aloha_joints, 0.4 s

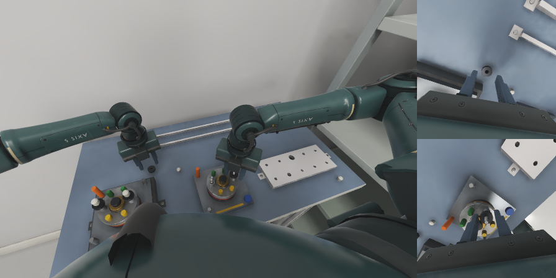R joints 81 54 -100 130 -105 81 -61, 328 -182 84, 0 0 -100, -66 -75 -1, 35. L joints 79 23 -97 88 -100 78 -104, 475 73 50, 0 0 -100, 17 -99 1, 41. Torso joints 464. Base. Camera 104 -25 530, 64 -21 -74, -32 -95 0
[1.383, 0.407, -1.694, 1.531, -1.741, 1.363, -1.818, 0.37, 1.419, 0.938, -1.737, 2.271, -1.832, 1.406, -1.057, 0.31, 0.464, 0.000, 0.000, 0.000]

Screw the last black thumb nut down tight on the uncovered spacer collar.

[1.383, 0.406, -1.694, 1.532, -1.741, 1.363, -1.816, 0.37, 1.522, 1.039, -1.671, 2.320, -1.687, 1.482, -1.350, 0.31, 0.464, 0.000, 0.000, 0.000]
